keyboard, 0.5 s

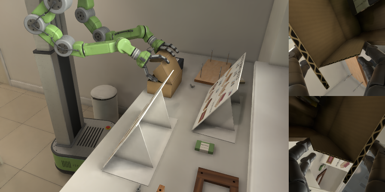R 94 569 1173, 84 50 -19, 54 -80 25, 99, tips 19 -58 147, 18 58 147, -18 57 146, -18 -57 146. L 169 570 1345, 72 50 -48, -18 81 56, 99, tips 19 58 147, 18 -57 147, -18 -57 146, -18 57 146. Base. Camera 723, 0 53 85, 100 0 0

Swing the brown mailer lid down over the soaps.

R> a36 f13 w3 k7 q4 j2 x4 L> a25 f14 w25 i6 e4 l4 x4 thumb -1 1 0
